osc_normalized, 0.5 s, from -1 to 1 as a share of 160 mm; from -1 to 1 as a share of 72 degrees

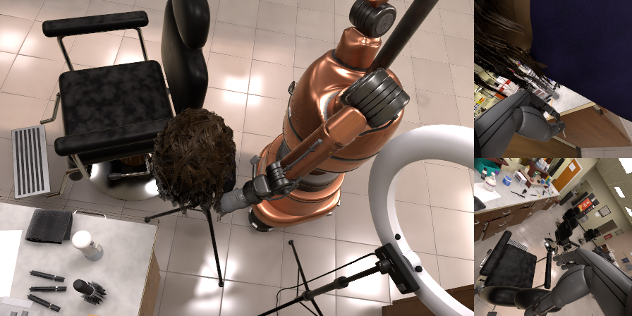R 509 39 1422, 0 0 -100, 100 0 0, 81, tips 13 -10 103, 18 89 104, 3 90 105, -11 90 102. L 352 536 1072, 20 4 -98, -79 -59 -18, 1, tips 13 -30 104, 14 -50 105, 6 -38 53, -8 -36 47. Camera 355 889 2078, -1 -46 -89, -97 -22 13

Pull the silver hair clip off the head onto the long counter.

[0.000, 0.000, 0.000, 0.000, 0.000, 0.000, -1.00, 0.000, 0.000, 0.000, 0.000, 0.000, 0.000, 0.000, 0.000, 0.000, 0.000, 0.000, 0.000, 0.279, 0.268, -0.455, 0.218, 0.079, -0.341, 1.00, 0.000, 0.000, 0.000, 0.000, 0.000, 0.000, 0.000, 0.000, 0.000, 0.000, 0.000, 0.000]
